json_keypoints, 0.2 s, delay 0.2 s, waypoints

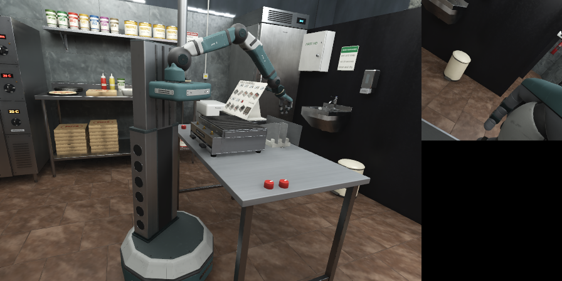R 454 604 986, -4 17 -98, 70 70 10, 5, tips 15 32 124, 15 61 125, 6 43 75. Base. Camera 769 -910 1205, -47 83 -29, 86 50 6
{"arm": {"points": [458.6, 583.3, 1104.0, 445.3, 595.4, 984.6, 462.9, 613.0, 987.1], "thumb": [14.8, 32.3, 124.3], "index": [15.4, 61.2, 125.1], "middle": [6.3, 43.5, 74.6]}, "base": [0.0, 0.0, 0.000]}

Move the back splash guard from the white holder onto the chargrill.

{"arm": {"points": [456.8, 584.3, 1095.7, 443.3, 596.6, 976.4, 460.9, 614.3, 978.9], "thumb": [14.7, 32.1, 124.3], "index": [14.9, 61.5, 125.2], "middle": [5.7, 43.1, 73.7]}, "base": [0.0, 0.0, -0.001]}
